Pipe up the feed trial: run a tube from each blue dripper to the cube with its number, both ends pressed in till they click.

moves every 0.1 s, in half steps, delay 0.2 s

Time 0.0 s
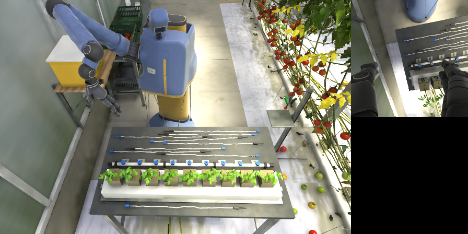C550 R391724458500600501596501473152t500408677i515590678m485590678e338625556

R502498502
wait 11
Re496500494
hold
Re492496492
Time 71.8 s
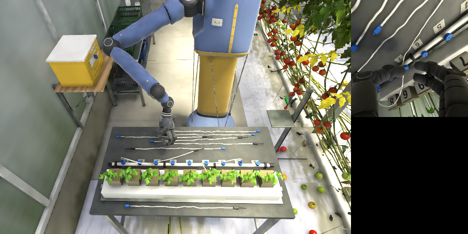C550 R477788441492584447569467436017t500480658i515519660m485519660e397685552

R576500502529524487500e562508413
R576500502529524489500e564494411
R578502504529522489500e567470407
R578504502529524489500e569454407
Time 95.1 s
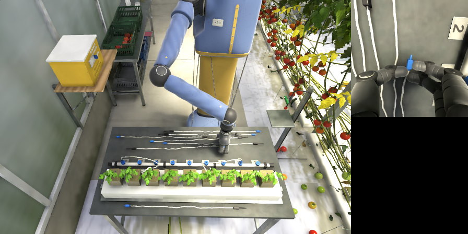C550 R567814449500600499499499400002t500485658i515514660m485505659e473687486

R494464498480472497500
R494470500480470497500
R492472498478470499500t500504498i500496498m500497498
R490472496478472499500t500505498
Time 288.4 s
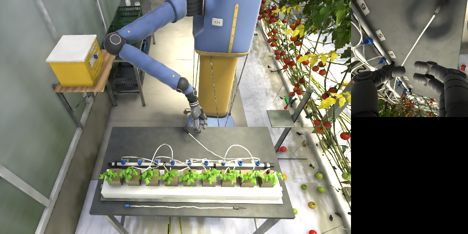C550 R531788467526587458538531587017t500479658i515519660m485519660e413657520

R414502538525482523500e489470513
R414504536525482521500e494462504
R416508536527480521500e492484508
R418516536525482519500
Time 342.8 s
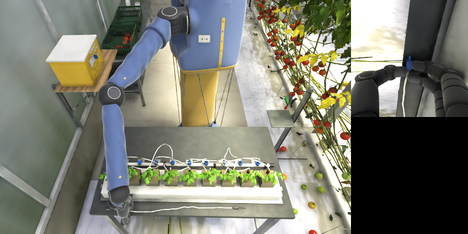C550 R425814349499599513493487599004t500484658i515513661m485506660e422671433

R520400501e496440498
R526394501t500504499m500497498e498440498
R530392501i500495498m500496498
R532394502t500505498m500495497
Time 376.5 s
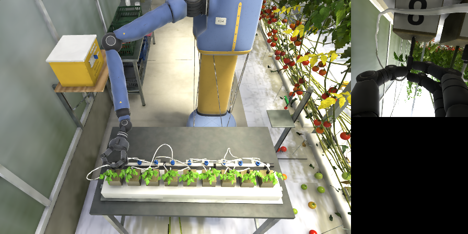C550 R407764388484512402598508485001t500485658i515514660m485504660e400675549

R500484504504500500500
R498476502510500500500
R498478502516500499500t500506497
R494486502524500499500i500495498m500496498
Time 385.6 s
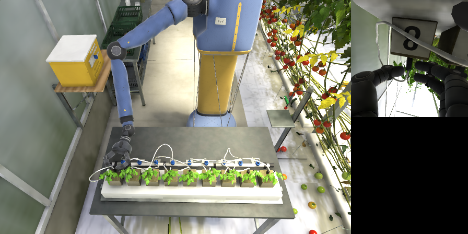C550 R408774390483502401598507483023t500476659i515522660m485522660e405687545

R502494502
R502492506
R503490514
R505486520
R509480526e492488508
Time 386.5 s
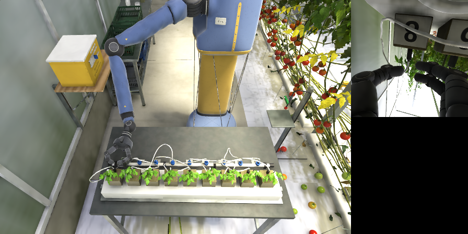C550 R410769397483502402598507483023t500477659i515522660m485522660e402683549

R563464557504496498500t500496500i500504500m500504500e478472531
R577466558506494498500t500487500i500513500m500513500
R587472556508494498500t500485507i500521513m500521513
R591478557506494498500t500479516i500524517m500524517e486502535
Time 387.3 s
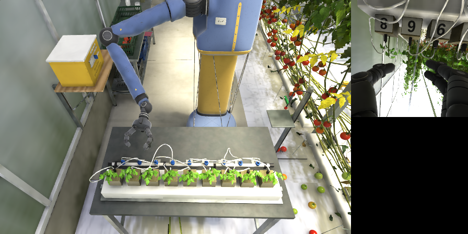C550 R441758421488512401599506489082t500448675i515553677m485553677e392674565

R596494551506494496500t500497500e502506496
R596494551506494498500t500498500e504510492
R596496551508494498500e509514486
R596498551508494496500e509516486
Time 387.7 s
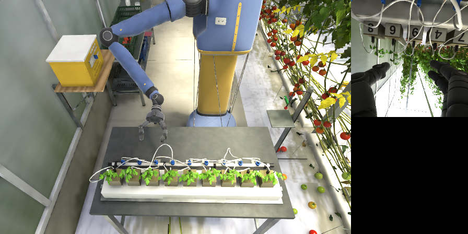C550 R462757432492518402600504493099t500439677i515560678m485560678e392675566

R598498551506494496500e513524481
R596498551506494498500e517528475
R596500551506494498500e519530471
R596502549506494496500e524536469
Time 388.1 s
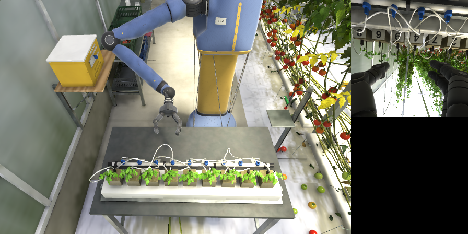C550 R482757444497525403600502497100t500438677i515560678m485560678e395679562

R594502547506496496500e528544467
R580502542504496498500e527550477
R568500535502496500500e524560497
R555500529e519566513
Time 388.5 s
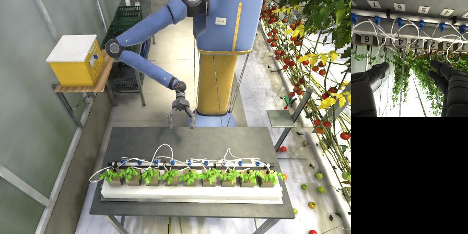C550 R503758454501530405600500501100t500438677i515560678m485560678e400688554

R541500524500500500500e517558517
R523500513e509532510
R510498504
hold
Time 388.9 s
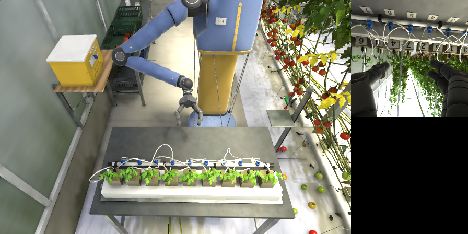C550 R513758460502532405600500502100t500438677i515560678m485560678e406702555

hold
hold
hold
hold
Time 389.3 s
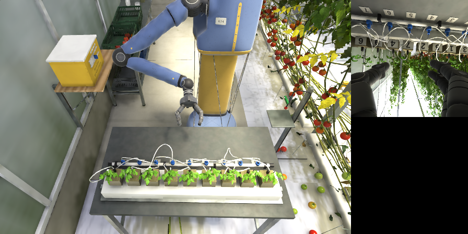C550 R513758460502531405600500502100t500438677i515560678m485560678e407704555

hold
hold
R504498502
hold
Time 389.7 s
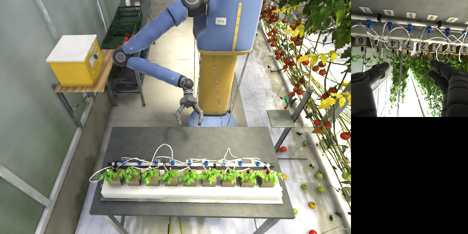C550 R513758460502531405600500502100t500438677i515560678m485560678e407704555

hold
hold
hold
hold
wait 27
done
